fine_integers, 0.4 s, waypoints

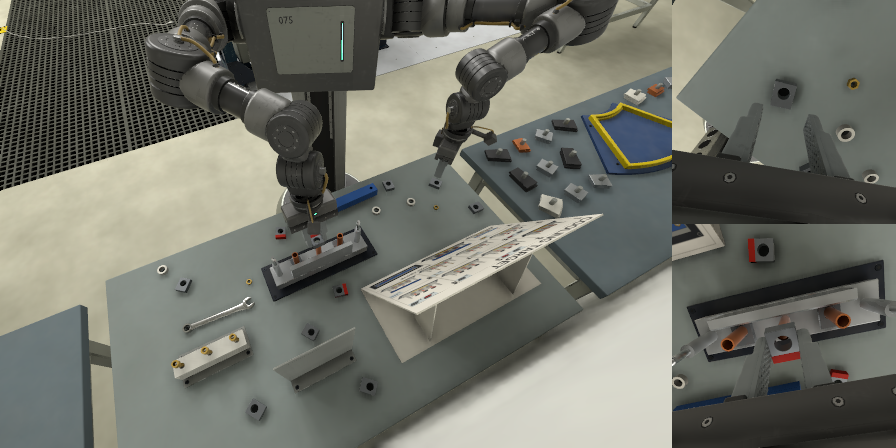R 608 -4 116, 16 7 -98, 41 -91 0, 27. L 363 361 79, 0 0 -100, 85 -53 0, 42. Base. Camera 961 40 741, -53 1 -85, 3 100 -1
60783,-385,11572,-30253,-6502,-2648,2738,36314,36056,7891,-27413,-15284,35,4237,0,0,0

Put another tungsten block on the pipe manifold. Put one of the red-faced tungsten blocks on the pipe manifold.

60983,-391,10772,-30253,-6503,-2656,0,36237,35968,7933,-27432,-15165,19,4237,-1,0,0
